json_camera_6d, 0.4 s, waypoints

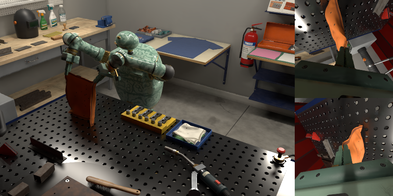R -497 -153 1902, -23 97 3, 48 9 87, 2. L -296 -98 1778, -69 59 42, -60 -16 -78, 3. Base. Camera 1026, 1 -88 -47
{"right": {"position": [-0.497, -0.153, 1.902], "rotation": [-0.845, -0.217, 0.489, 0.481, 0.090, 0.872], "gripper": 0.002}, "left": {"position": [-0.296, -0.098, 1.778], "rotation": [0.393, 0.794, -0.464, -0.604, -0.158, -0.781], "gripper": 0.003}, "base": [0.000, 0.000, 0.000]}

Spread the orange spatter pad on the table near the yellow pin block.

{"right": {"position": [-0.491, -0.145, 1.936], "rotation": [-0.843, -0.219, 0.492, 0.494, 0.047, 0.868], "gripper": 0.000}, "left": {"position": [-0.289, -0.091, 1.813], "rotation": [0.404, 0.799, -0.445, -0.614, -0.123, -0.779], "gripper": 0.000}, "base": [0.000, 0.000, 0.000]}
